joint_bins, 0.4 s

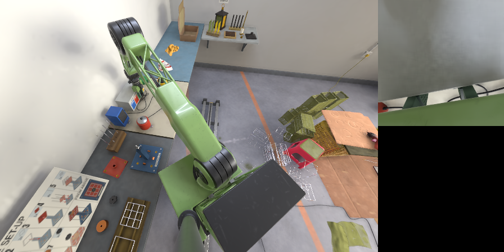R joints -6 65 81 0 33 -43, 994 95 41, 0 0 -100, 75 -66 0, 41. Torso joints 816. Base. Camera -1 159 922, 45 -27 -85, -51 -86 0

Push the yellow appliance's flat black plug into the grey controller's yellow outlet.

128 126 129 128 129 128 123 128 128 128 128
